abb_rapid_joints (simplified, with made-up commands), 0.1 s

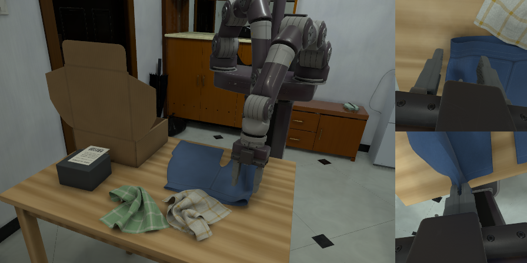R joints -43 33 29 99 0 20 44, 325 59 95, -1 -1 -100, -1 -100 1, 4. L joints -8 62 12 64 -2 34 9, 597 117 68, 14 0 -99, -2 -100 0, 52. Torso joints 743. Base. Camera 1231 273 510, -82 -41 -41, -46 89 4
T_ROB_R: MoveAbsJ [-43.2,32.6,29.3,98.9,-0.4,19.8,44.1], v10, fine, tool0;
T_ROB_R: g_MoveTo 3.7;
T_ROB_L: MoveAbsJ [-8.2,62.0,12.4,63.9,-2.3,33.6,9.0], v10, fine, tool0;
T_ROB_L: g_MoveTo 52.0;
Set_torso [742.5];
Set_base [0.0,0.0,0.0];

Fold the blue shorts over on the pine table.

T_ROB_R: MoveAbsJ [-43.3,32.6,29.3,98.9,-0.4,19.8,44.2], v10, fine, tool0;
T_ROB_R: g_MoveTo 0.0;
T_ROB_L: MoveAbsJ [-8.7,62.9,12.2,63.0,-2.4,33.4,9.5], v80, fine, tool0;
Set_base [0.0,0.2,0.0];
